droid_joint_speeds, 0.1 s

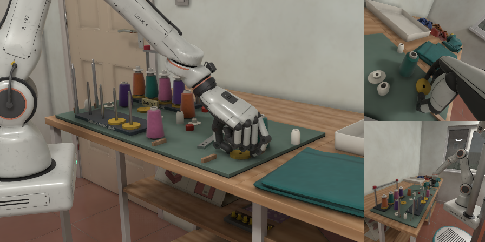R joints -6 13 124 -71 28 97, 620 0 17, 8 10 -99, 77 -64 0, 29, tips 23 31 161, 22 102 161, 9 62 99, -14 58 88, -30 57 79. Torso joints 424. Base. Camera 281 -1173 466, 15 95 -28, 99 -17 -3

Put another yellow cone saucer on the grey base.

[0.00, -0.02, 0.01, 0.03, 0.01, -0.03, 0.80, 0.000, 0.000, 0.000, 0.000, 0.000, 0.000, 0.000, 0.000, 0.000, 0.000, 0.000, 0.000, 0.000, 0.000, 0.000, 0.000, 0.000, 0.000, 0.00]
